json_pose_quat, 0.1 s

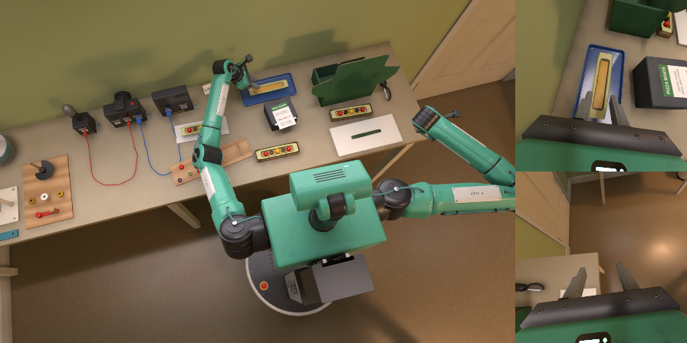R 324 -585 187, 6 -57 -82, -100 -10 0, 57. L 764 34 85, 1 -63 -78, -100 -2 0, 33. Base. Camera -87 204 1461, 31 -5 -95, -23 -97 -2
{"right": {"position": [0.324, -0.585, 0.187], "rotation": [0.203, 0.706, -0.641, 0.223], "gripper": 0.057}, "left": {"position": [0.764, 0.034, 0.085], "rotation": [0.233, 0.673, -0.660, 0.239], "gripper": 0.033}, "base": [0.000, 0.000, 0.000]}

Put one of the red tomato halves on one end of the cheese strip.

{"right": {"position": [0.324, -0.586, 0.187]}, "left": {"position": [0.764, 0.039, 0.088], "rotation": [0.234, 0.673, -0.660, 0.238]}, "base": [0.000, 0.000, -0.001]}
